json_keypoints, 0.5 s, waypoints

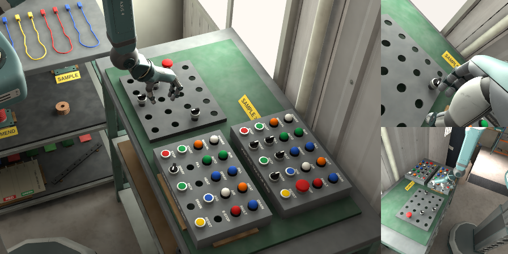R 528 -64 157, 0 0 -100, 99 -16 0, 41, tips 15 19 124, 21 74 126, 4 75 126. Camera -113 -1072 1276, 41 56 -72, 82 -58 2
{"arm": {"points": [528.1, -63.6, 277.1, 498.0, -59.2, 157.1, 558.0, -69.0, 157.1], "thumb": [14.9, 18.8, 124.4], "index": [21.2, 74.4, 125.7], "middle": [3.8, 74.8, 125.6]}}

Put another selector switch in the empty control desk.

{"arm": {"points": [598.7, 91.7, 270.5, 568.9, 87.0, 150.4, 629.1, 95.4, 150.5], "thumb": [15.0, 18.9, 124.4], "index": [21.3, 74.3, 125.7], "middle": [3.8, 74.6, 125.6]}}
